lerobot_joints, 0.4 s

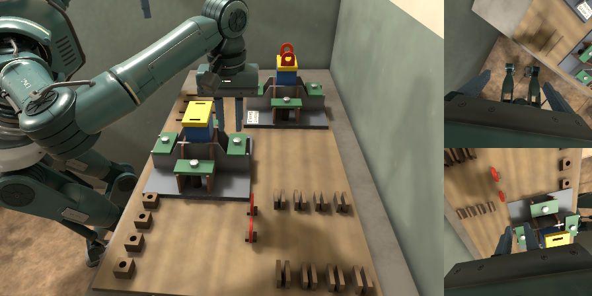R joints 87 76 -68 91 -90 108 -47, 423 -471 207, 0 0 -100, -88 47 0, 24. L joints 119 28 -84 101 -61 104 -108, 375 76 326, 0 0 -100, -11 -99 0, 110. Torso joints 322. Base. Camera 227 -968 549, 27 75 -60, 93 -37 -5
{"right_j1.pos": 86.7, "right_j2.pos": 76.2, "right_j3.pos": -68.1, "right_j4.pos": 91.3, "right_j5.pos": -90.2, "right_j6.pos": 108.5, "right_j7.pos": -47.1, "right_grip.pos": 22, "left_j1.pos": 118.6, "left_j2.pos": 27.7, "left_j3.pos": -83.5, "left_j4.pos": 100.8, "left_j5.pos": -60.8, "left_j6.pos": 103.6, "left_j7.pos": -108.3, "left_grip.pos": 100, "t1.pos": 321.6, "forward.pos": 0.0, "left.pos": 0.0, "turn_left.pos": 0.0}

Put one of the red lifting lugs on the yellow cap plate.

{"right_j1.pos": 79.2, "right_j2.pos": 77.2, "right_j3.pos": -70.6, "right_j4.pos": 78.7, "right_j5.pos": -94.3, "right_j6.pos": 97.9, "right_j7.pos": -61.2, "right_grip.pos": 22, "left_j1.pos": 118.6, "left_j2.pos": 27.7, "left_j3.pos": -83.5, "left_j4.pos": 100.8, "left_j5.pos": -60.8, "left_j6.pos": 103.6, "left_j7.pos": -108.3, "left_grip.pos": 100, "t1.pos": 321.6, "forward.pos": 0.1, "left.pos": -0.1, "turn_left.pos": 0.0}
